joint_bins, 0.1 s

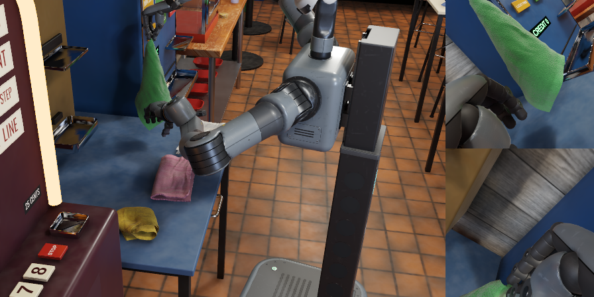R joints 121 63 -100 82 -86 59 -137, 657 -102 1141, 14 1 -99, 99 4 14, 0, tips 17 37 124, 24 53 125, 6 50 126, -13 48 121. L joints 43 76 -65 130 14 -29 64, 540 76 897, 33 -25 -91, -71 57 -41, 46, tips 17 -16 123, 26 -78 125, 6 -78 125, -15 -79 121. Torso joints 571. Base. Camera -198 1521 1705, 29 -83 -48, -94 -35 3

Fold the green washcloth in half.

129 126 127 126 128 131 131 1 128 128 128 128 128 128 128 128 128 128 128 128 125 128 130 128 126 128 131 138 128 130 128 128 126 128 128 126 128 128 126 128 128 128 128 128
